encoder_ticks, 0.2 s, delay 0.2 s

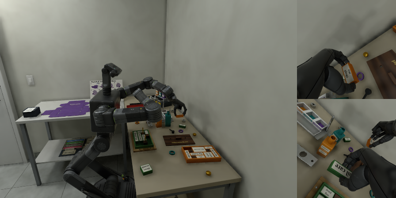R joints 101 11 -80 124 65 -97 92, 343 63 168, 0 1 -100, 95 30 0, 24, tips 15 26 124, 23 66 125, 7 65 125, -10 42 56, -22 42 51. L joints 112 19 -99 86 70 -81 81, 578 45 180, 0 0 -100, -98 -20 0, 53, tips 15 -13 124, 24 -81 125, 6 -81 126, -10 -43 56, -22 -42 51. Torso joints 268. Base. Camera 307 -1162 719, 1 95 -32, 100 -2 0
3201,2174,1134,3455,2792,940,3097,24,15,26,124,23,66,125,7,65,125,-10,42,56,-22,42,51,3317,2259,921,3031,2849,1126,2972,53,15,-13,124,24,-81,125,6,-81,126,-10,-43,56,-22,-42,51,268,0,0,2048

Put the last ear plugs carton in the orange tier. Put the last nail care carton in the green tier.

3201,2167,1131,3446,2791,940,3095,9,16,37,121,23,61,124,6,60,123,-10,43,56,-21,42,51,3315,2265,921,3032,2849,1130,2969,39,16,-24,123,23,-75,125,6,-74,125,-11,-43,56,-21,-41,51,268,-22,-85,1973
